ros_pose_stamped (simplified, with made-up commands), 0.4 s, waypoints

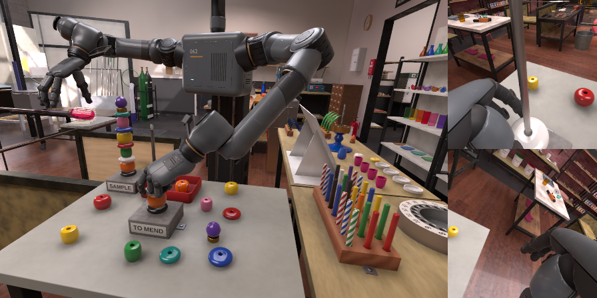R 552 -249 308, 0 0 -100, 100 0 0, 96, tips 17 -13 122, 29 106 123, 6 107 125, -18 107 121. L 588 107 113, -23 -45 -87, -93 35 6, 31, tips 17 -13 124, 26 -77 125, 6 -44 63, -14 -43 56. Camera 1006 491 401, -86 -40 -31, -43 90 3
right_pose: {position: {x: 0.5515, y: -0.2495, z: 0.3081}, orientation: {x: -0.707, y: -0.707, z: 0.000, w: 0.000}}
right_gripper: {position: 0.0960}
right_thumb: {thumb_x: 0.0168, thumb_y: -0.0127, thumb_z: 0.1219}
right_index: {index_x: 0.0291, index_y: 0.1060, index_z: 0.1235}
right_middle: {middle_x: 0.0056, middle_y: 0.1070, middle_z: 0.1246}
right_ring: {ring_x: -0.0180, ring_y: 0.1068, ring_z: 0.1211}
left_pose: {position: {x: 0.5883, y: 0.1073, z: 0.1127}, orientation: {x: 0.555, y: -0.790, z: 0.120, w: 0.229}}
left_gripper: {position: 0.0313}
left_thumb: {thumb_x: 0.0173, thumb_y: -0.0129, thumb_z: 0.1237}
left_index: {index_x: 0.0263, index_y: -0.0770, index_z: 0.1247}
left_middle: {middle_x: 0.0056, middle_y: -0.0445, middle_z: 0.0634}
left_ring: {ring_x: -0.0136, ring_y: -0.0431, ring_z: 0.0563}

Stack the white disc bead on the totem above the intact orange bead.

right_pose: {position: {x: 0.5518, y: -0.2497, z: 0.3080}, orientation: {x: -0.705, y: -0.709, z: 0.000, w: 0.000}}
left_pose: {position: {x: 0.5921, y: 0.1134, z: 0.1160}, orientation: {x: 0.559, y: -0.788, z: 0.121, w: 0.229}}
left_gripper: {position: 0.0347}
left_thumb: {thumb_x: 0.0175, thumb_y: -0.0099, thumb_z: 0.1238}
left_index: {index_x: 0.0264, index_y: -0.0801, index_z: 0.1250}
left_middle: {middle_x: 0.0056, middle_y: -0.0445, middle_z: 0.0633}
left_ring: {ring_x: -0.0135, ring_y: -0.0432, ring_z: 0.0562}
